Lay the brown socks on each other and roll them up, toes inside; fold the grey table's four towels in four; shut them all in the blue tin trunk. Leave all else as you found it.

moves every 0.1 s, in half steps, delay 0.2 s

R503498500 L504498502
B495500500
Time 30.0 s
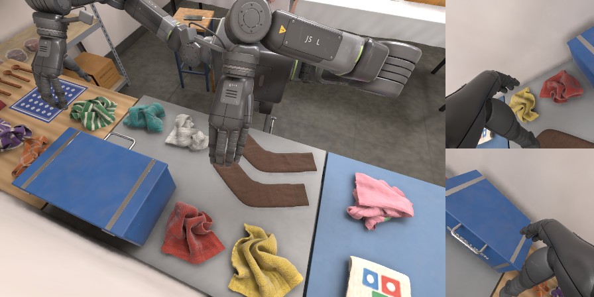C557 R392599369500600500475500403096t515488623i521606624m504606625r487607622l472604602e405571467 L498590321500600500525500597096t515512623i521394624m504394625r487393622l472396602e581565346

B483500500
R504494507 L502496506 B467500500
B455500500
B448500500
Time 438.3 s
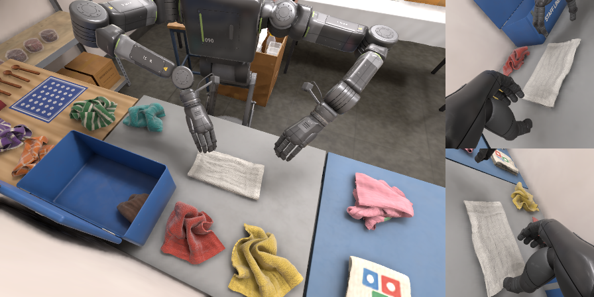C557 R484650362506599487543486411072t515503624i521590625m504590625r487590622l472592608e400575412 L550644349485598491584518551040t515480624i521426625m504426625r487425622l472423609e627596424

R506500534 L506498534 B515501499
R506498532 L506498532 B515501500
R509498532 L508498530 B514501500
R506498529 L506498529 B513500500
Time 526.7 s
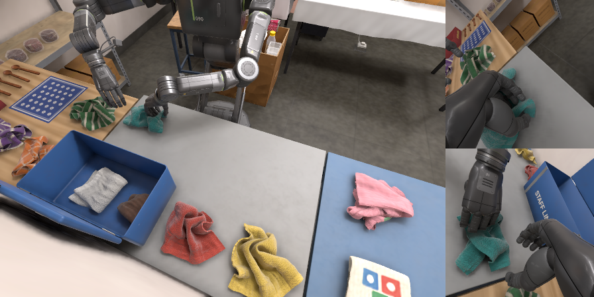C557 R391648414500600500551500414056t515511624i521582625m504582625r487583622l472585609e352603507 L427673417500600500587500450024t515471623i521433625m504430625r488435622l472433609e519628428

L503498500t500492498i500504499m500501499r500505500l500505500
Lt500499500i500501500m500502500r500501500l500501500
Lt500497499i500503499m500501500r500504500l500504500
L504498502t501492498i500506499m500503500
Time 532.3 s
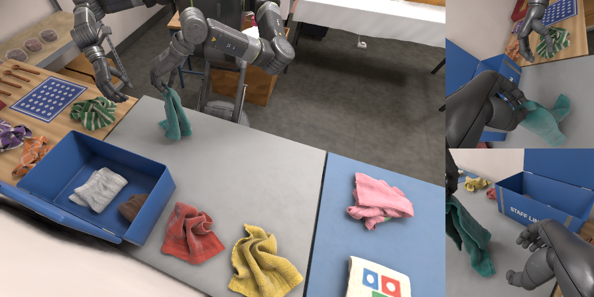C557 R406634408558581494492498400050t515514624i521579625m504580625r487580622l472582609e351603508 L451614395496600498597505525003t515460623i522442625m504442625r488447622l472446609e545602417

R533490493497518484500 L527454479498470501500
R536490493497518484500 L527458479497470503500
R539492493495520485500 L527462479497468503500e516470500
R540494492493520485500 L526466478497468503500
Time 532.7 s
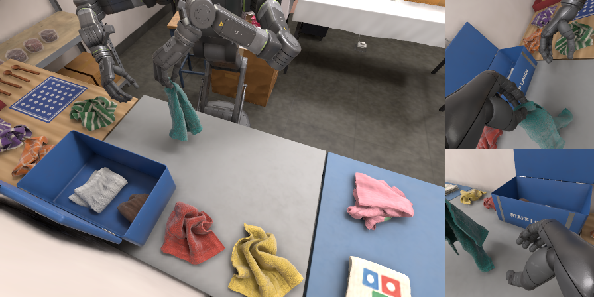C557 R412632406565575486481498402050t515514624i521579625m504580625r487580622l472582609e352603508 L456606390495600497590506542003t515459623i522442625m504441625r488447622l472446609e547598417

R545494491493518485500 L526464478497466503500i498511496
R545494491493518485500 L524468479497466503500
R545494491493518485500 L526466481496466501500
R543494492493518485500e511528480 L527468479496466501500
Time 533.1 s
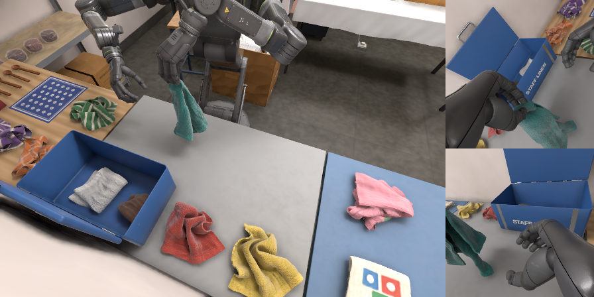C557 R421631403570566473466497406050t515514624i521579625m504580625r487580622l472582609e353607506 L461598385494600493576509564003t514459623i521442625m504441625r488447622l472446609e550591417

R542494490493518485500e514532477 L527466479497466503500
R543494489493520485500e519540473 L526466478495466504500
R545494491493520485500 L524466479495466504500
R545494491493518485500 L524468479497466503500
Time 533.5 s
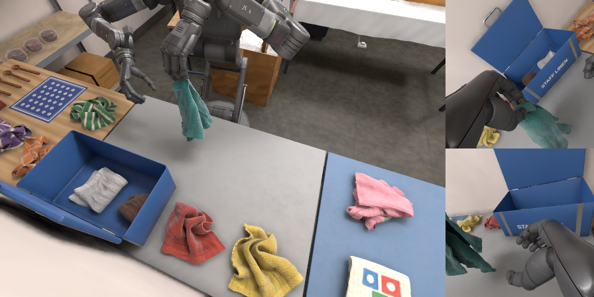C557 R429630401572558462456496410050t515514624i521579625m504580625r487580622l472582609e355612503 L466592381494599490561512578003t513459623i521442625m504441625r488447622l472446609e551588417

R545494491493518485500 L524466479497466503500
R543494489493518485500 L524466479496466501500
R542494490494518487500 L523468480496468501500
R539496493494516487500 L523470483497470503500
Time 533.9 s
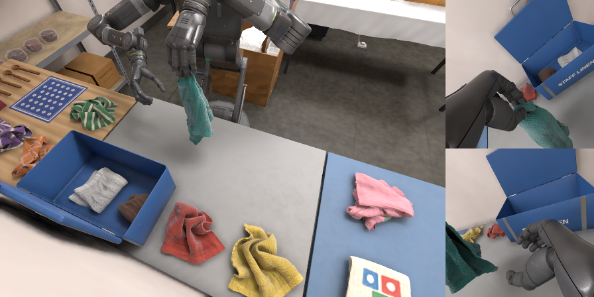C557 R437629398572548450444497417050t515514624i521579625m504580625r487580622l472582609e360622497 L470586376495599486540515590003t513459622i521442625m504441625r488447622l472446609e550583417

R533496493495514488500 L519476486497474503500
R527496495495512491500 L515480490498480501500
R520496496496508495500 L509484492497486500500
R513498500497504497500e512508490 L507490496500490500500
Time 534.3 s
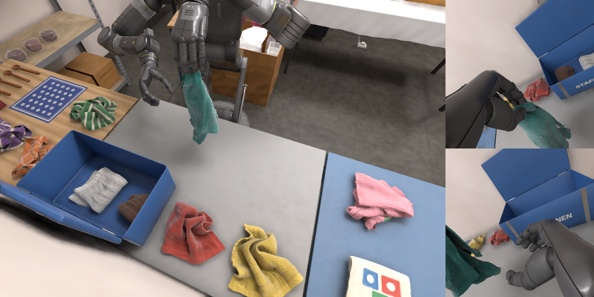C557 R445628396570539440435500424050t515514624i521579625m504580625r487580622l472582609e369633491 L475581372496599483520517596003t513459622i521442625m504441625r488447622l472446609e548578418

R506498500e503500495 L504494499
Re502498499
R503498503500500500500
hold
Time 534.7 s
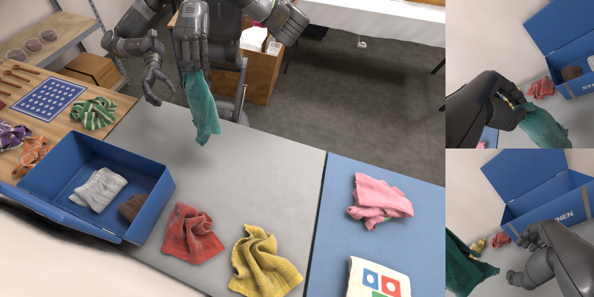C557 R446627395569537438433500426050t515514624i521579625m504580625r487580622l472582609e371635489 L475580371497599483516517597003t513459622i521442625m504441625r488447622l472446609e547577418

hold
hold
hold
hold
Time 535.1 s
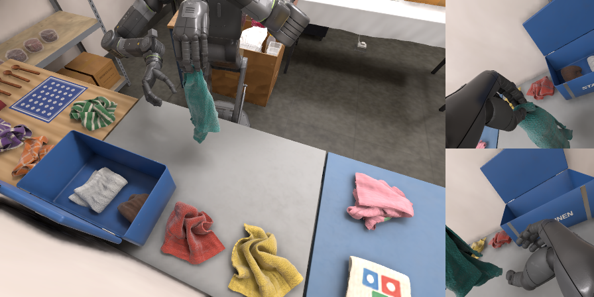C557 R446628396569537438433500426050t515514624i521579625m504580625r487580622l472582609e371635490 L475580371497599483516517597003t513459622i521442625m504441625r488447622l472446609e547577418

hold
hold
hold
hold
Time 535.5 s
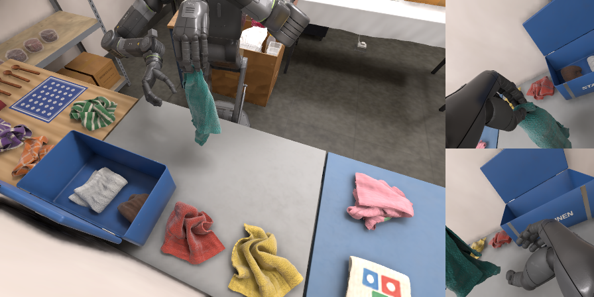C557 R446628396569537438433500426050t515514624i521579625m504580625r487580622l472582609e371635490 L475580371497599483516517597003t513459622i521442625m504441625r488447622l472446609e547577418

hold
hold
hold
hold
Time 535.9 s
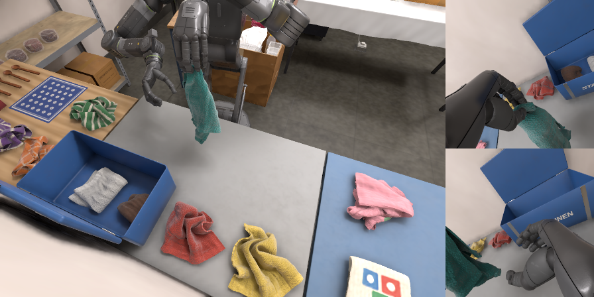C557 R446627396569537438433500426050t515514624i521579625m504580625r487580622l472582609e371635490 L475580371497599483516517597003t513459622i521442625m504441625r488447622l472446609e547577418

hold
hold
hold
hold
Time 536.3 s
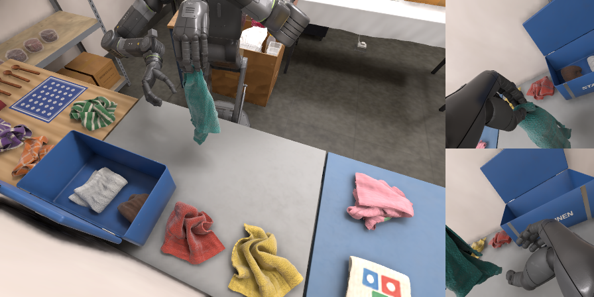C557 R446628396569537438433500426050t515514624i521579625m504580625r487580622l472582609e371635490 L475580371497599483516517597003t513459622i521442625m504441625r488447622l472446609e547577418

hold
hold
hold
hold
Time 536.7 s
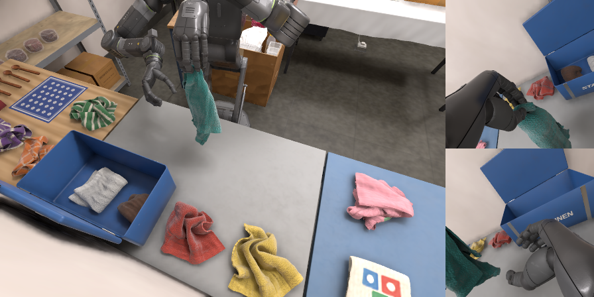C557 R446628396569538438433500426050t515514624i521579625m504580625r487580622l472582609e371635490 L475580371497599483516517597003t513459622i521442625m504441625r488447622l472446609e547577418

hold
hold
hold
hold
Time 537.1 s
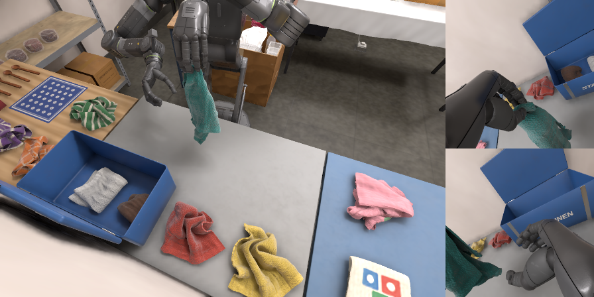C557 R446628396569538438433500426050t515514624i521579625m504580625r487580622l472582609e371635490 L475580371497599483516517597003t513459622i521442625m504441625r488447622l472446609e547577418

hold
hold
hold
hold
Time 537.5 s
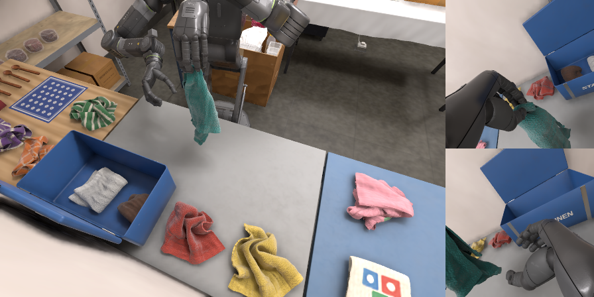C557 R446628396569537438433500426050t515514624i521579625m504580625r487580622l472582609e371635490 L475580371497599483516517597003t513459622i521442625m504441625r488447622l472446609e547577418

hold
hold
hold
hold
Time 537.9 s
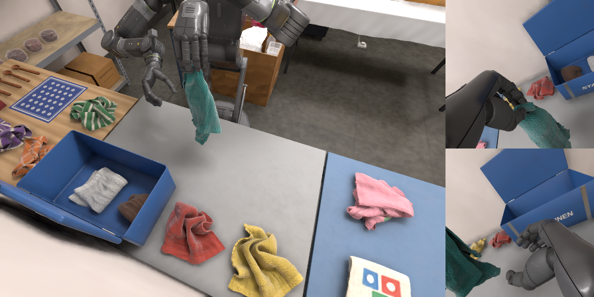C557 R446628396569537438433500426050t515514624i521579625m504580625r487580622l472582609e371635490 L475580371497599483516517597003t513459622i521442625m504441625r488447622l472446609e547577418

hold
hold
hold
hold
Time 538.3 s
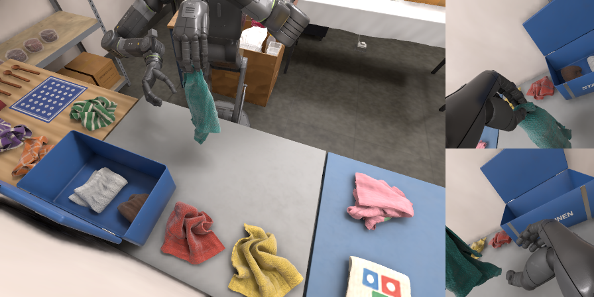C557 R446628396569537438433500426050t515514624i521579625m504580625r487580622l472582609e371635490 L475580371497599483516517597003t513459622i521442625m504441625r488447622l472446609e547577418

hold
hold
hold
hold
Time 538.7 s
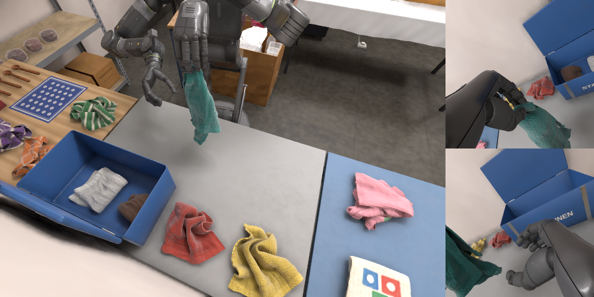C557 R446628396569537438433500426050t515514624i521579625m504580625r487580622l472582609e371635490 L475580371497599483516517597003t513459622i521442625m504441625r488447622l472446609e547577418

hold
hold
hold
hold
